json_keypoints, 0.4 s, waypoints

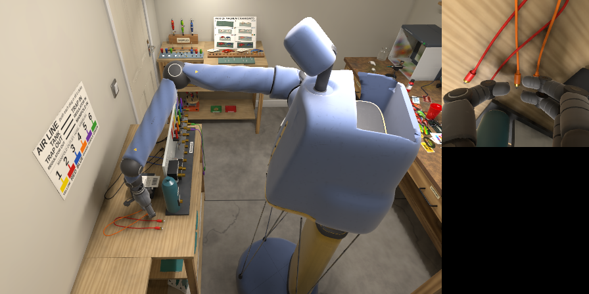R 716 194 883, -6 -7 -100, 78 -63 0, 19, tips 0 -21 158, 15 21 160, -15 21 160. Base. Camera 143 859 2076, 21 -70 -69, -96 -28 0
{"arm": {"points": [722.8, 202.7, 1002.2, 700.3, 206.6, 882.8, 730.7, 182.1, 882.7], "thumb": [0.0, -20.6, 157.8], "index": [15.2, 20.7, 159.6], "middle": [-15.2, 20.9, 159.7]}, "base": [0.0, 0.0, 0.000]}

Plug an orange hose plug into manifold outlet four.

{"arm": {"points": [730.4, 211.3, 978.3, 707.9, 215.6, 858.8, 738.9, 190.2, 858.8], "thumb": [0.0, -22.2, 158.4], "index": [15.2, 20.2, 159.5], "middle": [-15.2, 20.4, 159.6]}, "base": [0.0, 0.1, 0.001]}
